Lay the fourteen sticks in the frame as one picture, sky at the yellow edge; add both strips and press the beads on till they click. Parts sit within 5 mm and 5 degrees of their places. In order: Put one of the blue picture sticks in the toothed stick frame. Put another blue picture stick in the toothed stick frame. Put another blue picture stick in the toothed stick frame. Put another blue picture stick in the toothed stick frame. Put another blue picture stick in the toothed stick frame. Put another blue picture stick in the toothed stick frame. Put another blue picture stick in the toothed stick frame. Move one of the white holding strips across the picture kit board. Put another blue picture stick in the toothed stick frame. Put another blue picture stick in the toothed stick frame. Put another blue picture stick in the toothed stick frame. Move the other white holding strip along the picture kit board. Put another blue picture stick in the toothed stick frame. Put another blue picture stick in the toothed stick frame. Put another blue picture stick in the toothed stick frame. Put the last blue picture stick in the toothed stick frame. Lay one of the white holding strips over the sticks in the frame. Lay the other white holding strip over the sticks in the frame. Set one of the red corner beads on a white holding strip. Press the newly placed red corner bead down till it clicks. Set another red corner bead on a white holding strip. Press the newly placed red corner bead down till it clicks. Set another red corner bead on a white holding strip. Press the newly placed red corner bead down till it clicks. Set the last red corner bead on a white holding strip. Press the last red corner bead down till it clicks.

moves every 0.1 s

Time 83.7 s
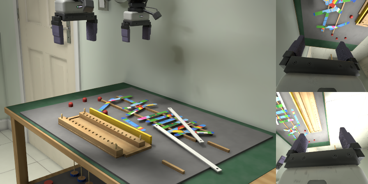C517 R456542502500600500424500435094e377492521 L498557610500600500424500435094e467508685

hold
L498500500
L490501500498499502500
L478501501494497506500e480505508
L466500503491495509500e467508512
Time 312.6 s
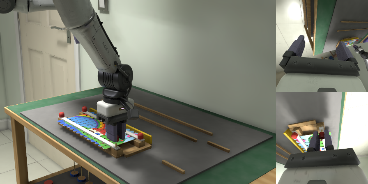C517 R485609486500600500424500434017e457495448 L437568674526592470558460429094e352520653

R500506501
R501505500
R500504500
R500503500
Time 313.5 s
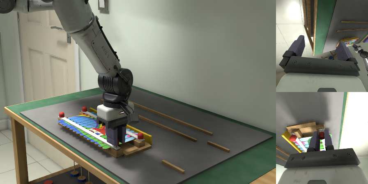C517 R485611486500600500425500434017e456498450 L437568674526592469558460429094e352520653

R499506501500500500510
R500504501500500500507
hold
R500500500
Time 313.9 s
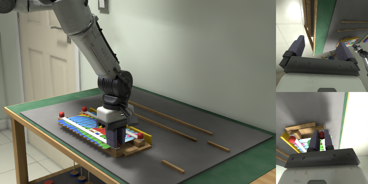C517 R485613486500600500424500434019e456499451 L437568674526592470558460429094e352520653

hold
hold
R500499500
R500495500
R500490500
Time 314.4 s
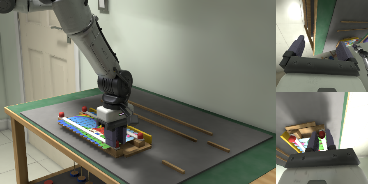C517 R485613486500600500424500434024e456498450 L437568674526592470558460429094e352520653

R500491499
R500494499
hold
hold
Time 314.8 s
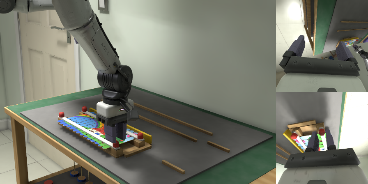C517 R485609486500600500424500434024e456496449 L437568674526592469558460429094e352520653

R500500500500500500476
hold
hold
hold
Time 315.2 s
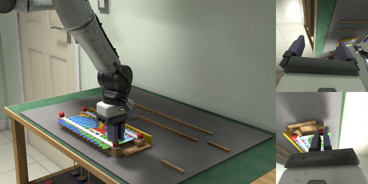C517 R485609486500600500424500434006e456496449 L437568674526592470558460429094e352520653

hold
hold
hold
R500502500
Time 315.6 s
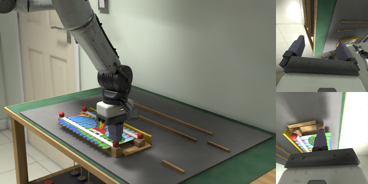C517 R485609486500600500424500434000e456496449 L437568674526592470558460429094e352520653

R500505500
R500507500
R500508501
R500511501
